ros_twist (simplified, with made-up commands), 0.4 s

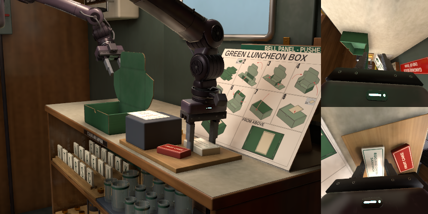R 540 -418 877, 1 10 -99, -99 13 0, 55. L 594 204 1015, 0 -70 -72, 100 0 0, 43. Base. Camera -71 -1217 1161, 51 84 -18, 85 -52 0

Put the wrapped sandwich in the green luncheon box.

right_twist: {linear: {x: -0.001, y: -0.001, z: 0.094}, angular: {x: 0.00, y: 0.00, z: 0.00}}
right_gripper: {position: 0.053}
left_twist: {linear: {x: 0.000, y: 0.000, z: 0.000}, angular: {x: 0.00, y: 0.00, z: 0.00}}
left_gripper: {position: 0.044}
cmd_vel: {linear: {x: 0.000, y: 0.000}, angular: {z: 0.000}}
